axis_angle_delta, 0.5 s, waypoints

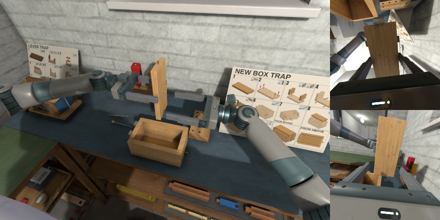R 579 -44 202, 0 100 0, 100 0 0, 114. L 581 11 260, 0 -100 0, 100 0 -1, 94. Base. Camera 131 -166 636, 67 24 -70, 30 -95 -4

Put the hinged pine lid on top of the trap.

right position: 0.2 4.7 -0.2; rotation: 0.99 0.13 -0.04 0.5
left position: 0.0 0.0 0.0; rotation: -1.00 0.01 0.05 0.1; gripper: 8.4
base: 0.0 0.0 0.0
